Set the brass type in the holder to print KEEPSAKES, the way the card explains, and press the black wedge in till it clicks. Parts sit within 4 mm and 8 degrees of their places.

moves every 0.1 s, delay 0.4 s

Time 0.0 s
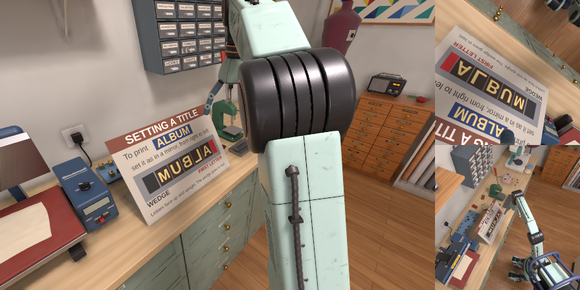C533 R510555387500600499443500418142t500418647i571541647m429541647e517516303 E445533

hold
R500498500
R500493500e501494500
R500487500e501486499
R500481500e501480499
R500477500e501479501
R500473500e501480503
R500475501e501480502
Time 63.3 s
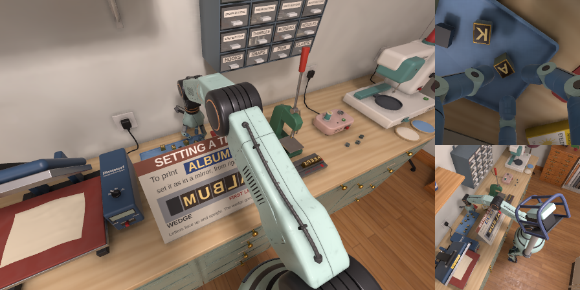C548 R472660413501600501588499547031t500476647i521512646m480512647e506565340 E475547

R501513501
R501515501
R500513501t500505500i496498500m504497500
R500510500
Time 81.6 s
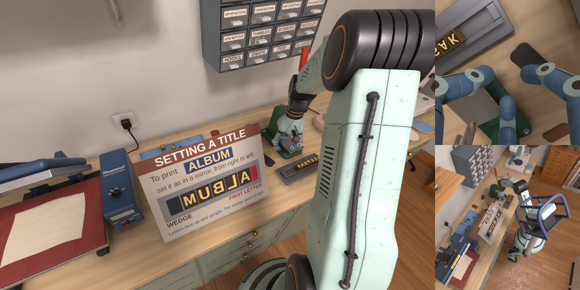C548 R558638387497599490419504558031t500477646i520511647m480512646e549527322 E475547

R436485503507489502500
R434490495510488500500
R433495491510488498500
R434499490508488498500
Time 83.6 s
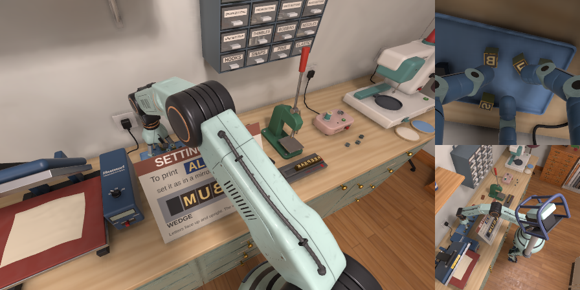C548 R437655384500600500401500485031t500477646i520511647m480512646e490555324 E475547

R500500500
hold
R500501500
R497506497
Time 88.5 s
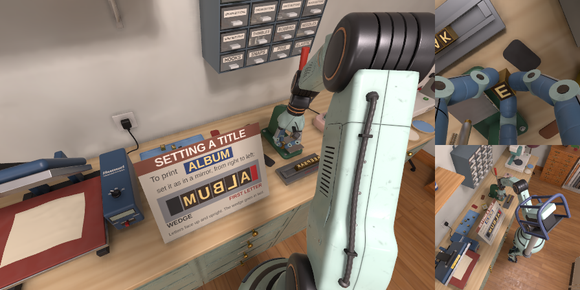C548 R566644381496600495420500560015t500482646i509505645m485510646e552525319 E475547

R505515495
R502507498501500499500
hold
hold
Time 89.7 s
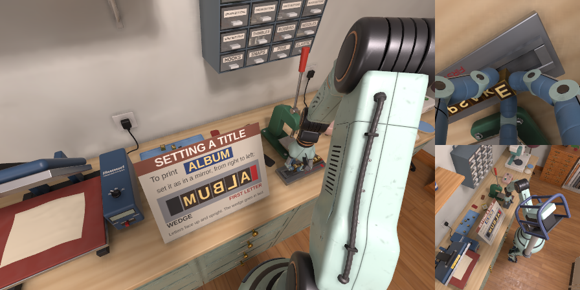C548 R576661371505600501420503560015t500482646i509505645m485510646e556528322 E475547

R501502501
hold
hold
hold
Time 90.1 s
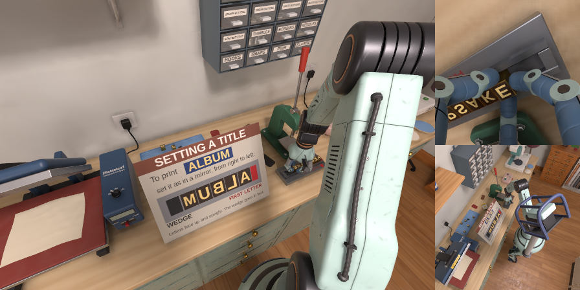C548 R577664371505600501420503560015t500482646i509505645m485510645e557530323 E475547

R501500500t500504498i497499499m505496498
R501501500t500499500i499500500m501500500
R500501500t500498500i502501500m498501500
Rt500496500i504502500m496502500
hold
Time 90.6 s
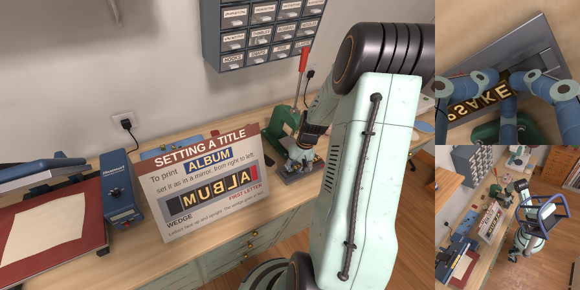C548 R577664372505600501420503560015t500482646i509505645m485510645e557530323 E475547

hold
R500494500t500501500m498501500
R499486501t500501500m498501500
R492477506499497500500t500500501i506503500m500499500
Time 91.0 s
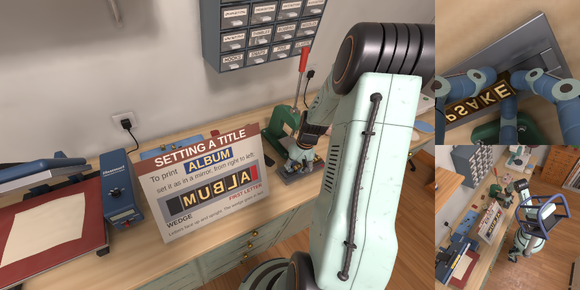C548 R577664372505600501420503560021t500479646i511507645m483512645e557530323 E475547

R483471513497494500500i507504501m500499501
R473468524494492501500t500498500m500499501
R466466534492490501500t500499500m499500501
R463468541492488502500t500499500
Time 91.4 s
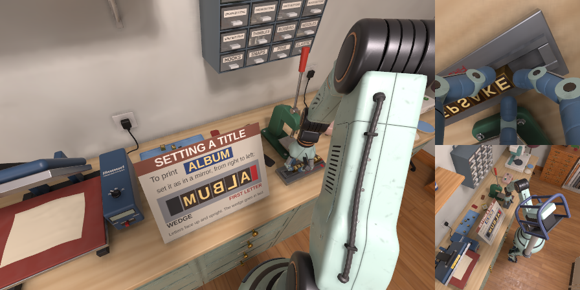C548 R575658373505600500419504558025t500478646i514508645m480513645e555527321 E475547

R461470543493488504500i501501500
R459471541494486506500
R456471537496483506500
R450472526501478505500
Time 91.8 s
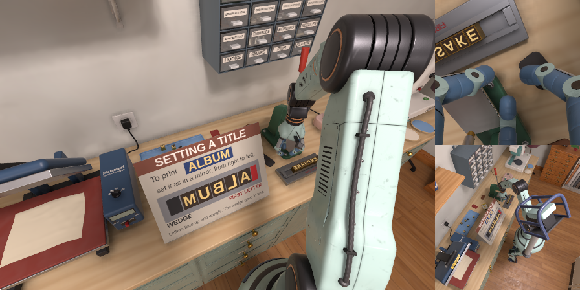C548 R562644386504600491411508545030t500477646i520511646m480512646e548528323 E475547

R444473514505474505500
R441477501507470503500
R439484493509468501500
R437492490510469501500
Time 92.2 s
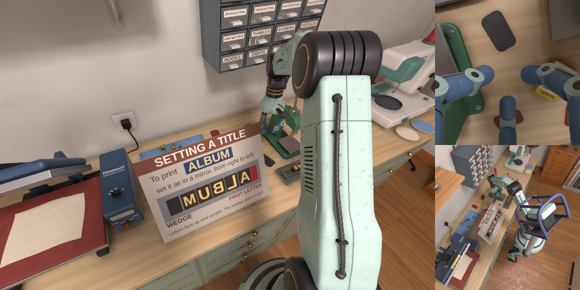C548 R542631401500599486402503520031t500476646i520512646m480512646e541534329 E475547

R435500490510471502500
R437509494508475503500
R438516498506479503500
R439521502504484504500
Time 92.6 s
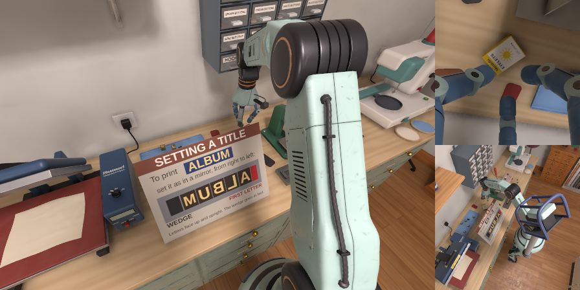C548 R519624400501600497402501480031t500476646i520512646m480512646e533529324 E475547

R440524505503487504500
R441526508502490503500
R441528509501491502500
R441529508501492501500
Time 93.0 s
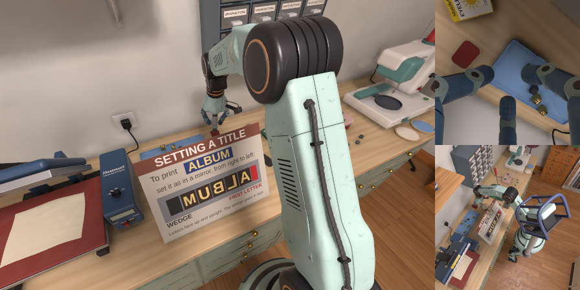C548 R491629398497600508415502447031t500476646i520512646m480512646e522528319 E475547

R442529507502493500500
R444530506504493499500
R448532506504493498500
R459530505504495498500
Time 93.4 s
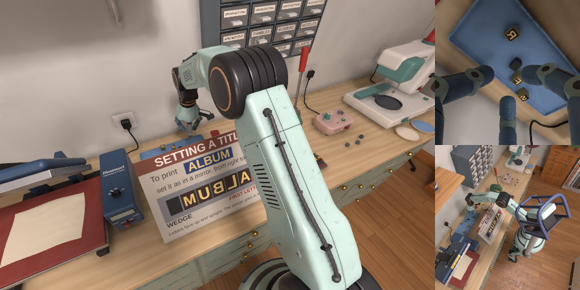C548 R465640401493599509425500434031t500476646i520512646m480512646e509539325 E475547

R471528505503497499500
R484521504502498500500
R493514503
R498506502
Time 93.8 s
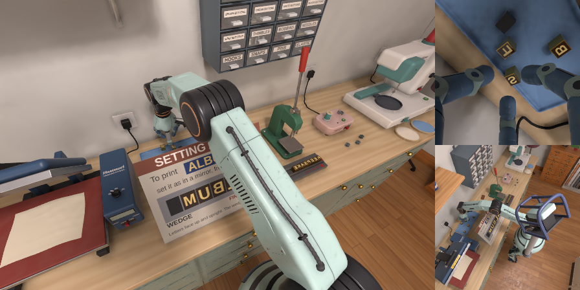C548 R440654404495599513433506426031t500476646i520512646m480512646e492561330 E475547

R500503500
hold
R500500500
hold
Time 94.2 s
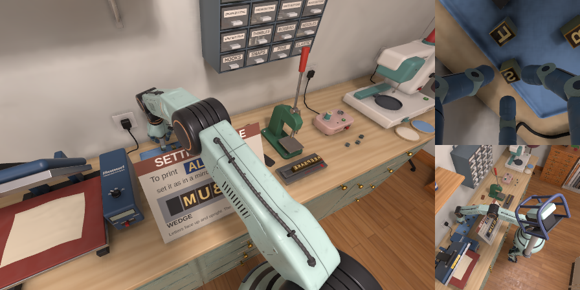C548 R435661405495599515435508424031t500476646i520512646m480512646e489569331 E475547

R497503497500501500500
R495506495500502500500
R496509496
R498510499
R500511500
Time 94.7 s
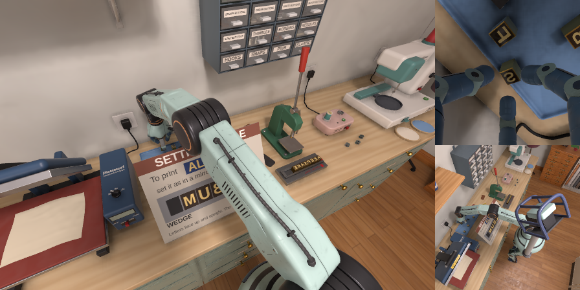C548 R435661405495599515435508425031t500476646i520512646m480512646e489569331 E475547

R500511500t500505500i497498500m504497500
R500510500
R500506501t500505500i497498500m504497500
R500502501t500499500i496498500m501500500
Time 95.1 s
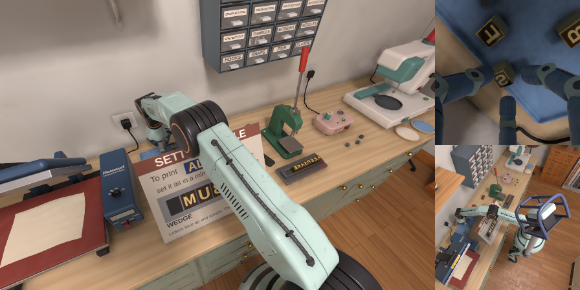C548 R434664403495599515434508426031t500476646i520512646m480512646e488570331 E475547

R500501500i496498500
hold
Rt500503499i499499499m503498499
Rt500506498i496497498m507495497
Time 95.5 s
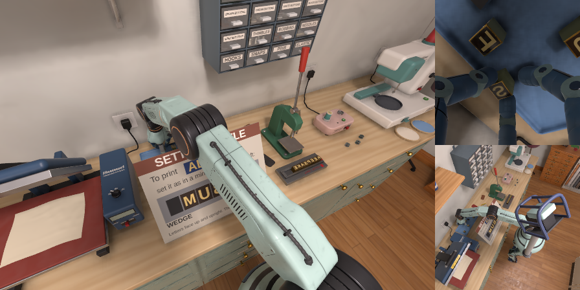C548 R434668404495599515434508426024t500481647i517510646m483510647e487573331 E475547

Rt500509497i493496496m510493495
hold
Rt500508497i495497497
Rm507491496
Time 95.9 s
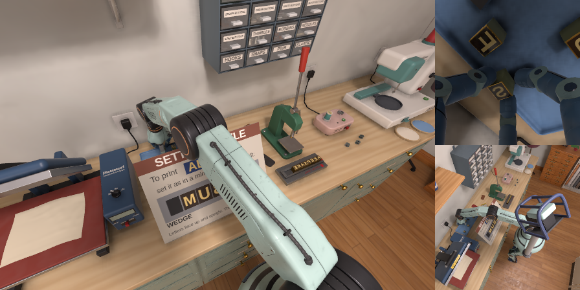C548 R434669404495599515434508426021t500480646i514508646m483510647e487573331 E475547

hold
Rm507490495
hold
R500498500
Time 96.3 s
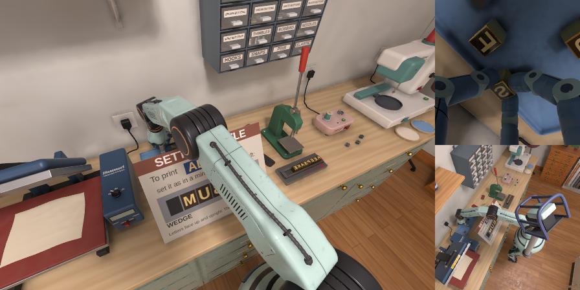C548 R434669404495599515434508426014t500482646i509505643m486511646e487573331 E475547

R500493500t500508497
R501486500
R507478500500501500500
R515474500501502501500t500509496i497499499m507489495
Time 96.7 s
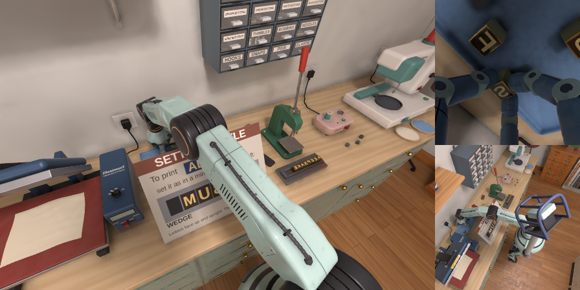C548 R434668404495599515434508426014t500482646i508505643m486511646e487573331 E475547

R533476502501502502500
R550481504501503503500
R562487505502504504500
R566491504502505504500
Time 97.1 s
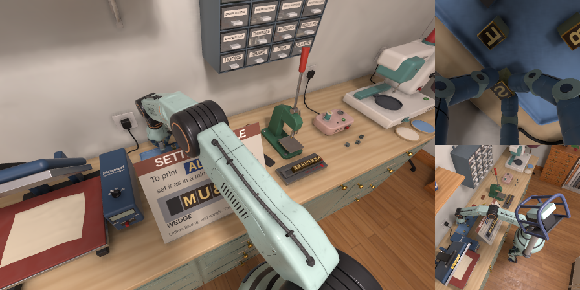C548 R436661404495599515433508426014t500482646i508505643m486511646e490565330 E475547

R568494504502505504500m506488495
R567495505502505504500
R567496506499506504500
R567496507497507503500
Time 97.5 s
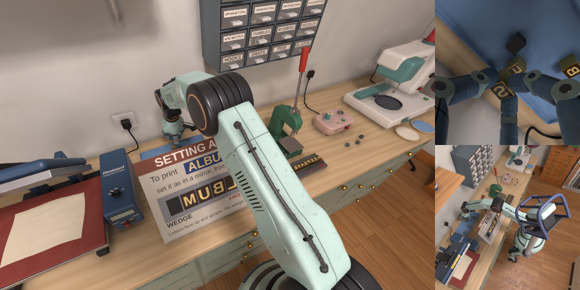C548 R458654405490598519429506430014t500482646i508505643m486510646e505547329 E475547

R567496508494508502500
R566495508491510501500
R566496506488515500500
R567497503487519499500
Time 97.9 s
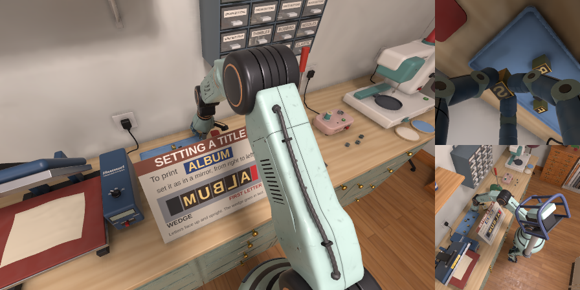C548 R488652408485597520422501437014t500482646i507505643m485510646e521538329 E475547

R566497497487524498500
R565498488488529496500
R559499475492532493500
R554500464496534491500i499500499
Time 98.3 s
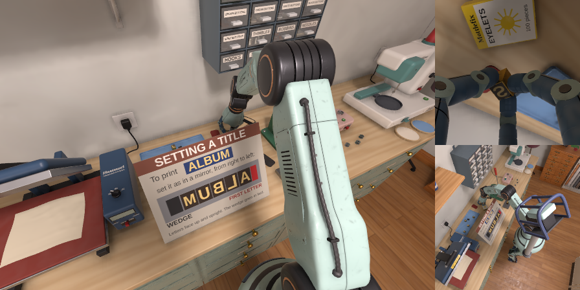C548 R517650410486599509412492453014t500482646i507505643m485510646e535540333 E475547

R547502454500534490500
R542504448503533489500
R538506447505532490500
R535509449506530491500
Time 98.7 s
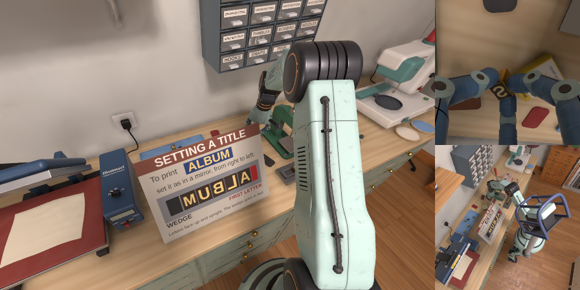C548 R544650403494600499400494497014t500482646i507505643m485509646e544536330 E475547

R529513457506525492500
R520517468504518494500i500499500
R511516482502511496500
R504512492501505498500
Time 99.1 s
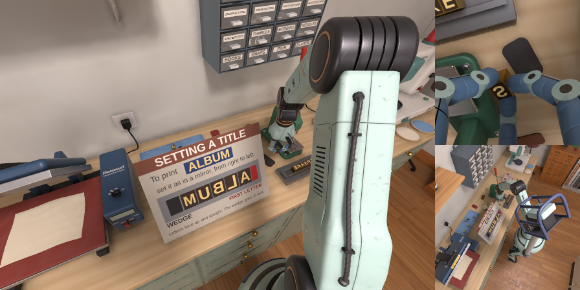C548 R561651384507600503408505539014t500482646i507505642m485509646e547527321 E475547

R501507497
hold
hold
hold
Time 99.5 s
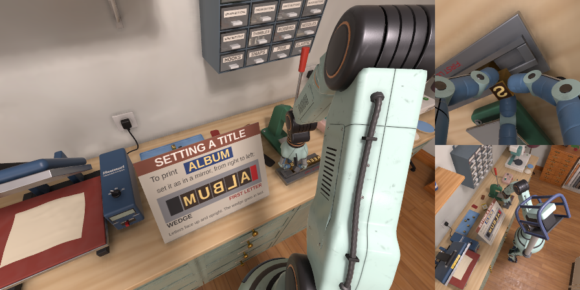C548 R571658370517598507424509564014t500482646i508505642m485509646e550524318 E475547

R500499500499495500500
R500500499497492501500
R500503499498494501500
R500506500
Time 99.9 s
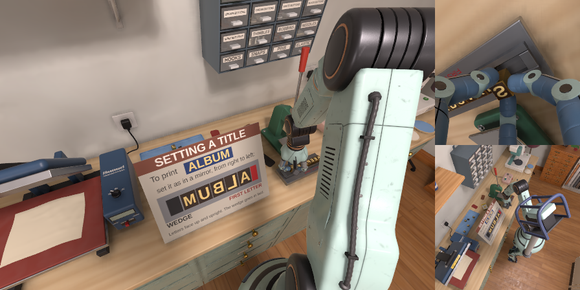C548 R571659369517598507424509565014t500482646i508505643m485509646e550525319 E475547

R501506500
R501506500
R501505500
R501505501
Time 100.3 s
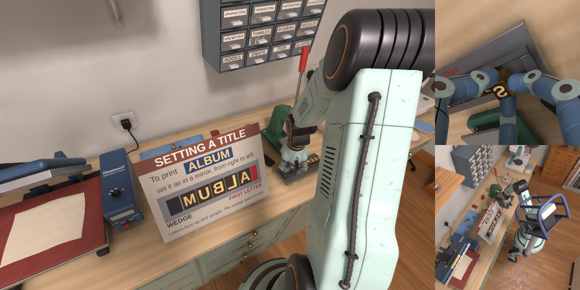C548 R571660369516599506419510558014t500482646i508505643m485509646e550525319 E475547

R502504501i500500501
hold
hold
Ri497498498m508490496
